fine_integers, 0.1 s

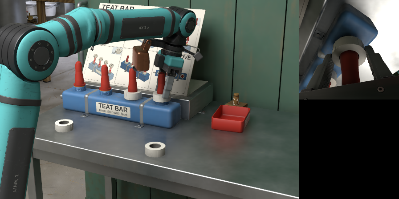R 720 -71 109, -19 15 -97, -63 -78 0, 55. Camera -518 -839 583, 79 52 -32, 55 -84 -1
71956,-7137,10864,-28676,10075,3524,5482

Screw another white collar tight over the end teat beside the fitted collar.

71822,-7220,10538,-24838,16632,3062,4687
